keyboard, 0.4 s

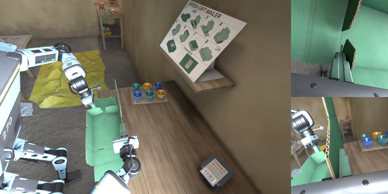R -78 606 414, -27 0 96, 96 -1 27, 2. L -279 720 614, 32 94 -11, 23 -19 -95, 0. Base. Camera 1553, 4 69 72, 100 -6 0

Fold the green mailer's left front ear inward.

R> x2 L> a7 f9 s52 i2 j10
